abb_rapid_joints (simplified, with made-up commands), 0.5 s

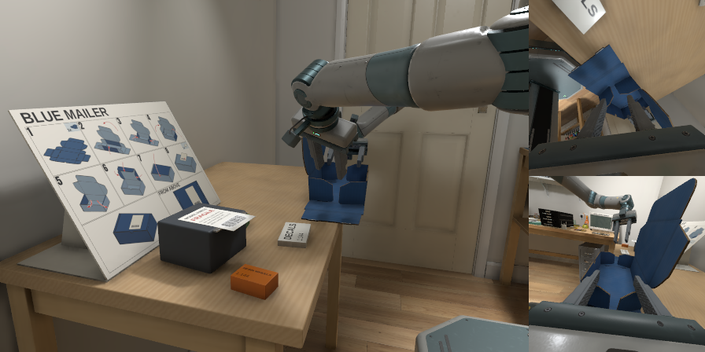R joints 61 50 -98 95 -8 39 -119, 540 -82 834, 0 98 -21, 100 0 0, 80. L joints 59 60 -69 105 -70 61 -83, 544 210 874, -3 -69 -72, 91 -32 27, 48. Torso joints 686. Base. Camera 441 1036 1055, 30 -92 -24, -95 -31 0
T_ROB_R: MoveAbsJ [61.3,49.9,-97.6,94.7,-7.9,39.1,-118.7], v10, fine, tool0;
T_ROB_R: g_MoveTo 79.6;
T_ROB_L: MoveAbsJ [58.8,59.8,-69.3,105.5,-69.7,61.3,-82.8], v10, fine, tool0;
T_ROB_L: g_MoveTo 48.3;
Set_torso [686.5];
Set_base [0.0,0.0,0.0];

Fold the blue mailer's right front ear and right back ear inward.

T_ROB_R: MoveAbsJ [61.3,49.9,-97.8,94.6,-7.9,39.1,-118.5], v10, fine, tool0;
T_ROB_L: MoveAbsJ [67.0,54.5,-79.6,128.8,-110.7,72.0,-73.9], v200, fine, tool0;
Set_torso [685.4];
Set_base [-0.1,0.0,0.0];
